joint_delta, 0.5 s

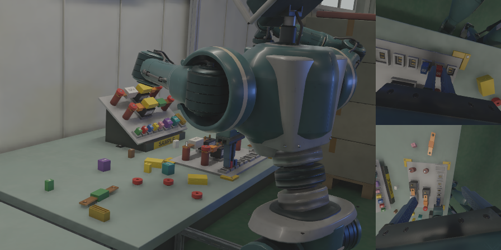R joints 121 73 -95 120 -70 106 -72, 348 -315 261, 0 0 -100, -85 -53 0, 110. L joints 92 -12 -107 94 -89 73 -60, 291 -134 32, -1 0 -100, -26 97 0, 13. Torso joints 370. Base. Camera -612 906 480, 71 -67 -24, -67 -74 7

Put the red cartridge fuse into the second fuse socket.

L500500501500501500500515 B500500500
